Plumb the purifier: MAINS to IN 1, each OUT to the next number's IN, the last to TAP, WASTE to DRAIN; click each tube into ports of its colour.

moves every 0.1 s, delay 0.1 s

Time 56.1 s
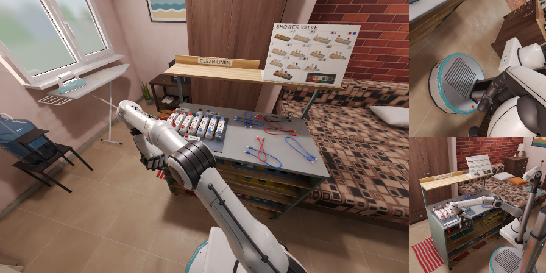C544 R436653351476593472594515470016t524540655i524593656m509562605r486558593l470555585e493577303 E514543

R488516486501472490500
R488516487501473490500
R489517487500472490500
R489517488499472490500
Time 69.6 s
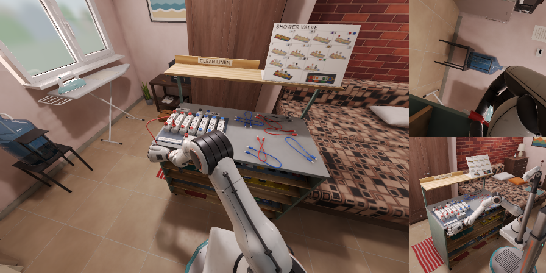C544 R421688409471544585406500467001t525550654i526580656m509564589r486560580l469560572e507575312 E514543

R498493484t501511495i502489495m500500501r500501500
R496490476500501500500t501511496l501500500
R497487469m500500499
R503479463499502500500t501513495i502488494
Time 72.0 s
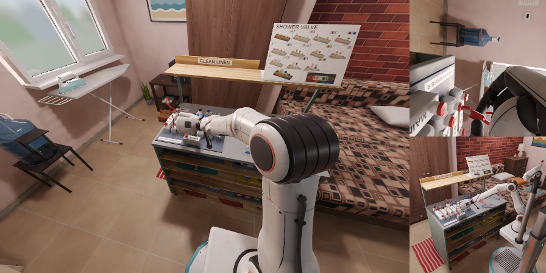C544 R472640420486553583401493488000t525552653i526580656m509564589r485561580l469559572e537546291 E514543

Rt502511496i502488494
Rt502509497i502489495m500501499r500501499
R501498499m500500501r500500501l501500501
R501499499
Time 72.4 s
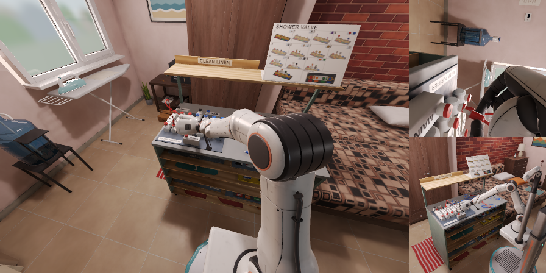C544 R472642420486553584401493488000t525551654i526580657m509565587r486562578l468560571e536546291 E514543

R500503501501500498500
R499508503501500496500
R498511505501500495500
R499511505501500495500t502512495i502488493m500499501l501499501
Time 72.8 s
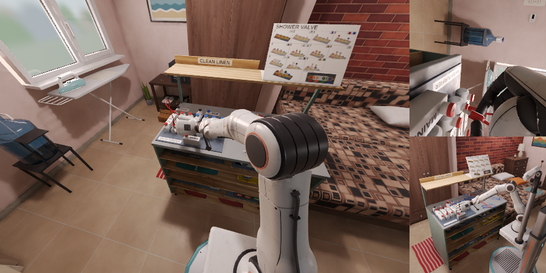C544 R471644421488553584401497488000t525551654i526580657m509565588r486562578l468560571e536547292 E514543

R500508502500500496500t503514493i503485491r500499501
R500506499i503485492
R501504498t502510496i502489495r500500499l501500500
R501503498r500501499
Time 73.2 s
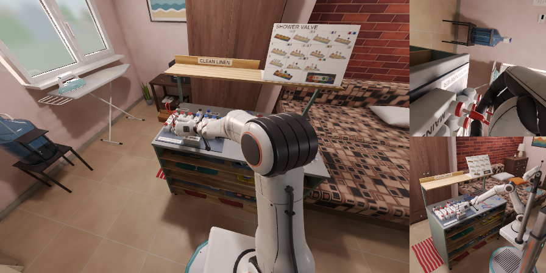C544 R471648422491553584401502488000t525551653i526580656m509564588r486561580l468559572e534548295 E514543

R501502498i502489494
R501501498
R502501497t503511495i503487493
R502501496t503514494i503485492r499500500
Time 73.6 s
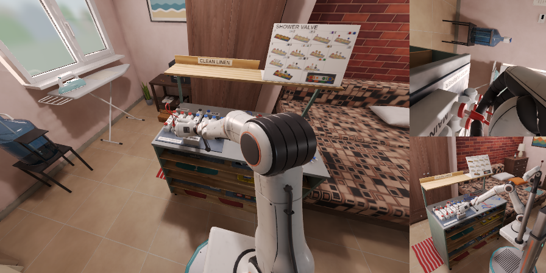C544 R471649422491553584401502488000t525551654i526580657m509564588r486562579l469559572e534548295 E514543

R502501496t503517492i503483490
R502501496t503519491i503480488
Rt504521489i505478486
Rt505523488i506476484
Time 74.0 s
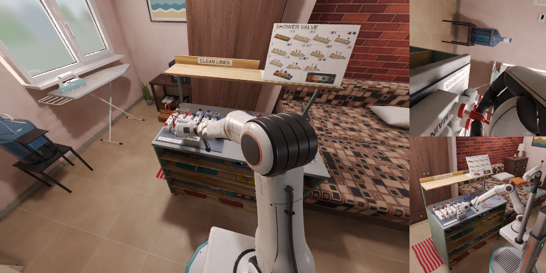C544 R471649421491553584401502488000t524552653i527580657m509564588r485562579l469559572e534548295 E514543

hold
Ri505476485
Rt504521490i505477486
R502502496t504517492i504481489
R502502494t503515493i503483490
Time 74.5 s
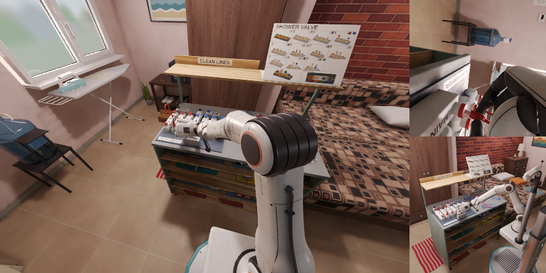C544 R471649421491553584401502488000t525553653i526580656m509564588r485562579l469559572e534548295 E514543

R502502493t503513494i503484491
R501502493500500500500t503512495i503485492
R502502493t503511495i503486492
R502502494t503510496i502487493
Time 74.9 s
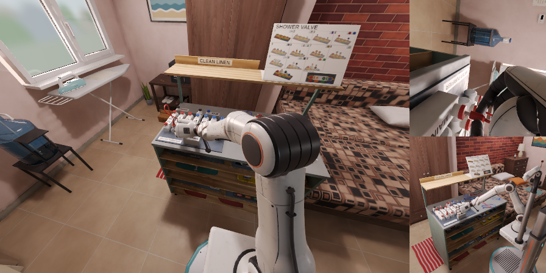C544 R471649420491553584401501488000t524552653i526580657m509564588r485562579l469559572e535547293 E514543

R502502495t502511495i503486493
hold
Ri502487493
hold
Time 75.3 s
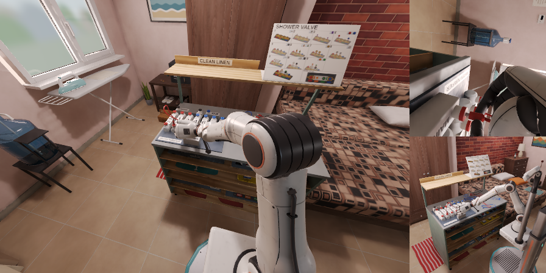C544 R471649419491553584401501488000t524552653i526580657m509564588r485562579l469559572e535547293 E514543

hold
R502501499t502511496
R502502499
R501503500
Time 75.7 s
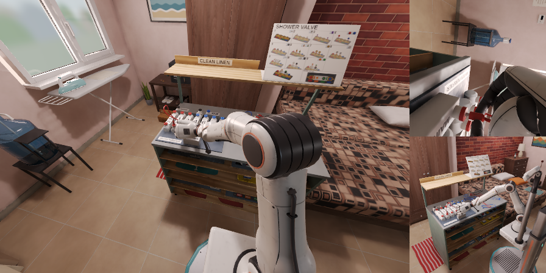C544 R472650419491553584401502488000t524552654i526580657m509564588r485562579l469559572e535547294 E514543

R501504500
R501504499
hold
hold
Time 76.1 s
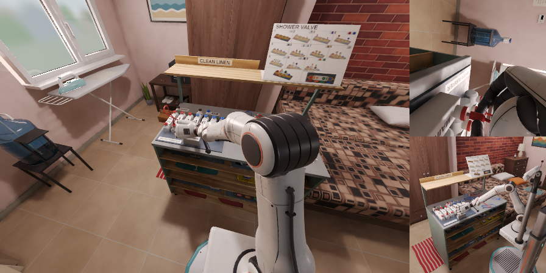C544 R471650420491553584401501488000t524552654i526580657m509564588r485562579l469559572e534548294 E514543

R502504498t503518491i504480489m500500502r500499501l501499501
R502505498t505528484i506472481
R502508498t506529484i507470480m500500501l501500501
R502511498
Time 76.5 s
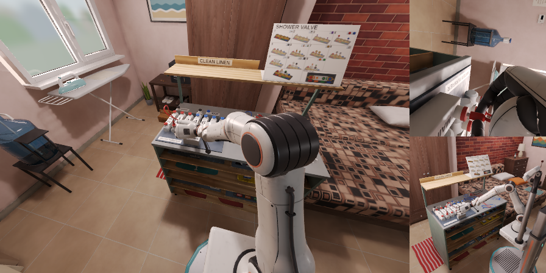C544 R471650420491553584401501488000t523554653i526580656m509564590r485561580l469559573e534548295 E514543

R502513497m500500499r500501499l500501500
R502515497t506527485
R501515496
R501513492t507524487i506474481
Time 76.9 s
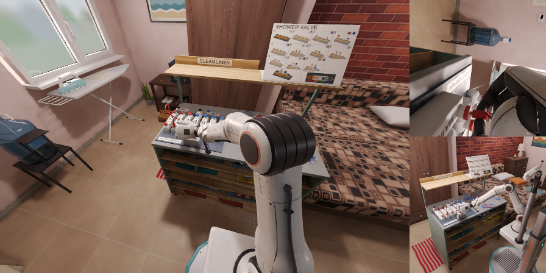C544 R471652421491553584401501488000t522559651i527574655m509564589r485561580l468559573e534549296 E514543

Rt508525485i506475482l501500500
hold
Rt508526484i506473481
R502511491t508527483
R502510492
R502504495i506472479
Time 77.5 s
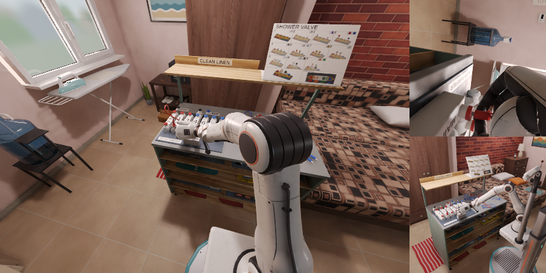C544 R471653421491553584401501488000t520560653i527572656m509564588r486562579l469560572e534549296 E514543

R501498498t510528482i507472478
R501496498
R501497498t509528482
hold
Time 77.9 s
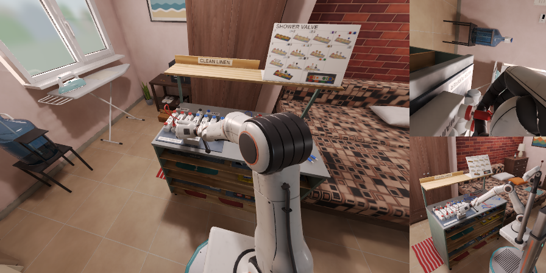C544 R471652421491553584401502488000t520560653i527572656m509564588r486562579l469560572e534549296 E514543

hold
R501499499
hold
R501498498
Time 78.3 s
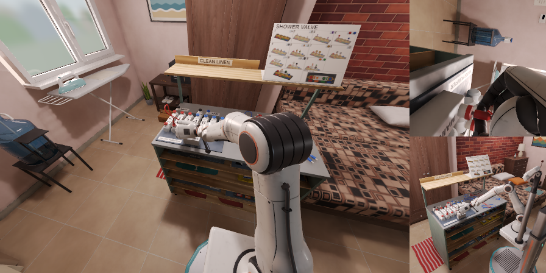C544 R471652422491553584401502488000t520560653i527572656m509564588r486562579l469560572e534549296 E514543

hold
hold
Rt508523486i505478483m500500503r500499501l501499501
Rt506507495i502494493m500500506r500500505l500500504
Rt505490501i499511499m500497511r500497511l501497509
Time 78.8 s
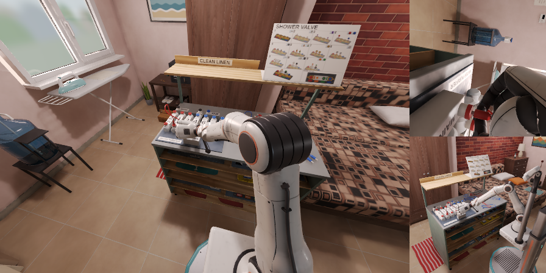C544 R471652422491553584401502488000t520560653i527572656m509563589r486561580l469559573e534549296 E514543

Rt504486502i498515500m500499509r500498507l501497510
Rm499500511r500499505
Rt500493501i498507501m499501513r500499505l501499504
Rt500498500i499502501m499501509r500499506
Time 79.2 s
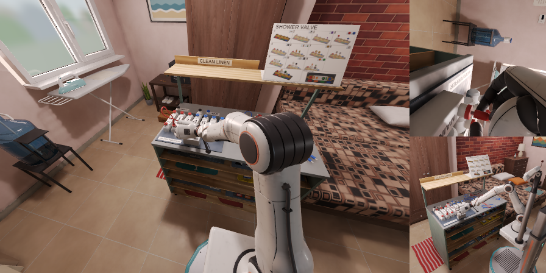C544 R471652422490553584401501488005t524547655i525587656m509561599r486559589l469556583e534549296 E514543

Rm500502510r500499507
R499498500499500501500i500499500m500503510r500499506
R500494498499501504500r500499504
R500491496499501505500m499505509
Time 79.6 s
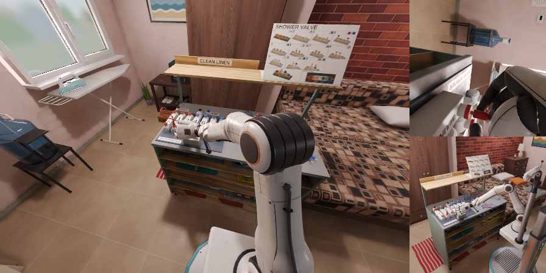C544 R472651421489553584401498488007t524546655i525588657m509560606r486557598l470555585e534549296 E514543

R499489497499501506500m499505508r500499501
R500489497499500506500r500499499
R502490496499500506500m499502504r500500497
R502493496500500504500m499503501r500500497
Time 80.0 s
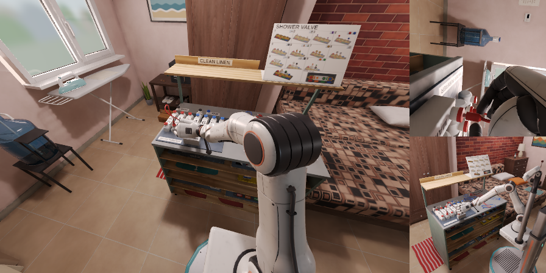C544 R472648419485553583401490488009t524546655i525588657m509564613r486556598l470555585e536548295 E514543

Rm500500497
Rm500499495r500501498
hold
Rm500499497
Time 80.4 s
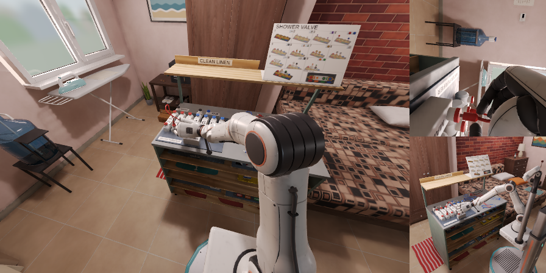C544 R472647419484552584401488488008t524546655i525587656m508564610r486557595l470555585e536547294 E514543

Rm500499497
hold
Rm500499498
Rm500499498
hold
